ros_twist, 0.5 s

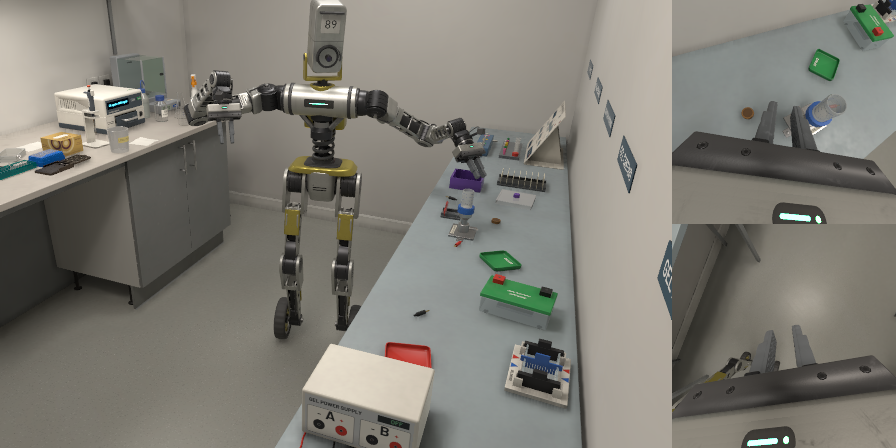R 476 -254 314, 39 20 -90, 45 -89 0, 24. L 274 632 196, 58 46 -67, 62 -78 0, 20. Base. Camera 2230 369 833, -90 -12 -41, -15 99 3

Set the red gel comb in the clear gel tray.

right_twist: {linear: {x: 0.000, y: 0.000, z: 0.000}, angular: {x: 0.00, y: 0.00, z: 0.00}}
right_gripper: {position: 0.024}
left_twist: {linear: {x: -0.082, y: -0.072, z: -0.057}, angular: {x: 0.00, y: 0.00, z: -0.67}}
left_gripper: {position: 0.023}
cmd_vel: {linear: {x: 0.000, y: 0.000}, angular: {z: 0.000}}
